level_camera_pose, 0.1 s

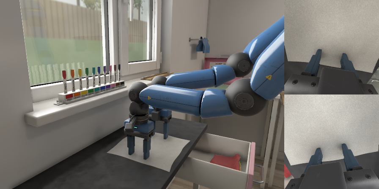R 76 369 813, 0 100 -1, -87 1 49, 53. L -10 370 653, 0 100 0, 87 0 -48, 52. Base. Camera 1163, 0 23 97, 100 0 0
R519592453500600499413501549053 L497592413500600500587500452052 B500500500

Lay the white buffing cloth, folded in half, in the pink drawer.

R519593453501600499413501549043 L497593413500600500587500452044
